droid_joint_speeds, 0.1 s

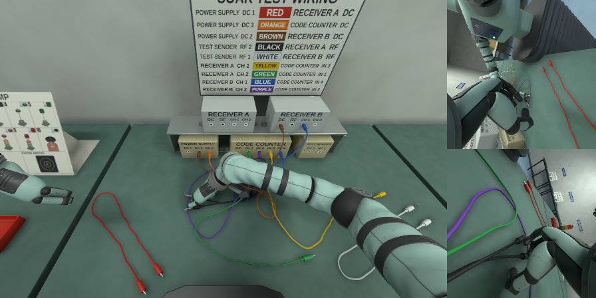R joints 59 24 -61 91 96 -66 -49, 425 78 2, 29 19 -94, -55 83 0, 34, tips 13 7 92, 12 71 93, 5 36 63. L joints 49 122 -58 122 -43 68 38, 334 354 200, 32 -12 -94, 34 94 -1, 8, tips 15 -25 90, 14 -55 92, 5 -36 62. Torso joints 229. Base. Head 0 39. Camera 152 2 553, 68 0 -73, 0 -100 0

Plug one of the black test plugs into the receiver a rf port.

[0.02, -0.01, 0.01, -0.06, 0.15, -0.07, -0.16, 0.58, 0.000, 0.000, 0.000, 0.000, 0.000, 0.000, 0.000, 0.000, 0.000, 0.00, 0.00, 0.00, 0.00, 0.00, 0.00, 0.00, 0.89, 0.000, 0.000, 0.000, 0.000, 0.000, 0.000, 0.000, 0.000, 0.000, 0.000, 0.000, 0.000, 0.00, 0.00, 0.00]
